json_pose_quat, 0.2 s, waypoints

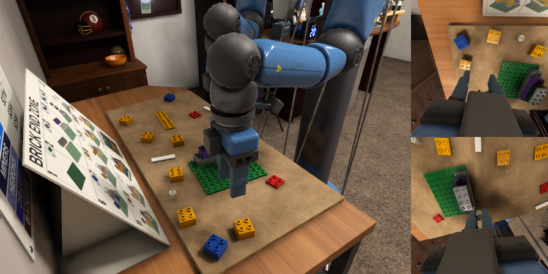R 437 94 122, -1 0 -100, -13 -99 1, 14. L 555 300 109, 0 0 -100, -19 -98 0, 44. Base. Camera 776 605 446, -41 -74 -54, -86 51 -4
{"right": {"position": [0.437, 0.094, 0.122], "rotation": [0.002, 0.998, -0.068, -0.003], "gripper": 0.014}, "left": {"position": [0.555, 0.300, 0.109], "rotation": [0.000, 0.996, -0.094, -0.001], "gripper": 0.044}, "base": [0.000, 0.000, 0.000]}

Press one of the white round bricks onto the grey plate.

{"right": {"position": [0.444, 0.119, 0.116], "rotation": [0.002, 0.998, -0.065, -0.001], "gripper": 0.000}, "left": {"rotation": [-0.002, 0.996, -0.094, 0.001]}, "base": [0.001, 0.000, -0.001]}
